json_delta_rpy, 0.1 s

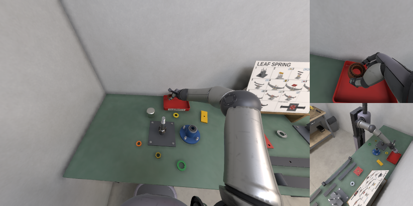R 683 -76 97, 17 50 -85, 94 -34 -1, 29, tips 13 11 105, 12 66 105, 5 38 52, -9 36 47. Base. Head 4 49. Camera 131 4 645, 66 5 -75, 7 -100 0

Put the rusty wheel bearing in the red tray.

{"arm": {"position": {"x": 0.4, "y": 0.0, "z": -3.7}, "rotation": {"roll": 0.0, "pitch": 0.1, "yaw": 0.6}, "grip": 0.17}}
